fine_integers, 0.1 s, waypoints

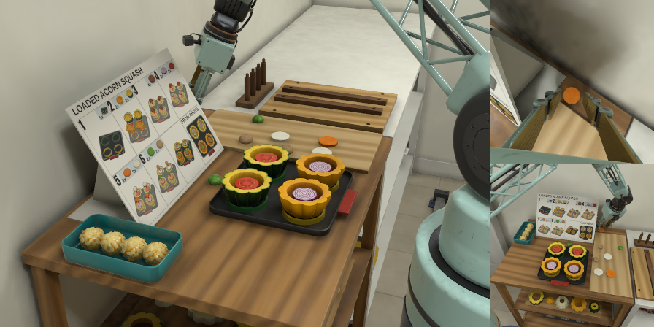R 490 -881 58, 41 3 -91, 5 -100 0, 60. Base. Camera 424 618 713, -6 -88 -48, -100 7 0
49049,-88056,5761,-30558,-751,-6556,5985,0,0,0

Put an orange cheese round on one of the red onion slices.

49205,-88033,5785,-30585,-728,-6655,5984,-20,-20,0
